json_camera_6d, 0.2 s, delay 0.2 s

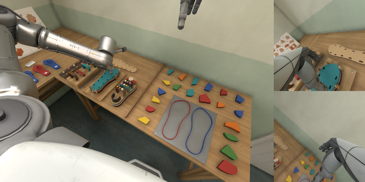R 140 -228 356, 0 62 79, 41 -72 56, 104, tips 9 -10 133, 25 112 135, 7 113 135, -11 113 131. L -179 -155 750, -2 62 79, 51 68 -52, 87, tips 10 1 134, 26 -102 135, 7 -102 136, -11 -43 71. Base. Head 24 52. Camera 576, 0 -62 -79
{"right": {"position": [0.140, -0.228, 0.356], "rotation": [-0.912, -0.321, 0.254, 0.409, -0.717, 0.565], "gripper": 0.104, "thumb": [0.009, -0.010, 0.133], "index": [0.025, 0.112, 0.135], "middle": [0.007, 0.113, 0.135], "ring": [-0.011, 0.113, 0.131]}, "left": {"position": [-0.179, -0.155, 0.750], "rotation": [0.858, -0.395, 0.328, 0.513, 0.682, -0.521], "gripper": 0.087, "thumb": [0.010, 0.001, 0.134], "index": [0.026, -0.102, 0.135], "middle": [0.007, -0.102, 0.136], "ring": [-0.011, -0.043, 0.071]}, "base": [0.000, 0.000, 0.000], "head": [0.422, 0.902]}

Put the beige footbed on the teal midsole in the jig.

{"right": {"position": [0.140, -0.228, 0.355], "rotation": [-0.912, -0.320, 0.255, 0.409, -0.717, 0.564], "gripper": 0.104, "thumb": [0.009, -0.010, 0.133], "index": [0.025, 0.112, 0.135], "middle": [0.007, 0.113, 0.135], "ring": [-0.011, 0.113, 0.131]}, "left": {"position": [-0.158, -0.181, 0.770], "rotation": [0.975, -0.176, 0.136, 0.223, 0.777, -0.590], "gripper": 0.088, "thumb": [0.010, 0.002, 0.134], "index": [0.026, -0.102, 0.135], "middle": [0.007, -0.103, 0.136], "ring": [-0.011, -0.043, 0.071]}, "base": [0.000, 0.000, 0.000], "head": [0.423, 0.902]}
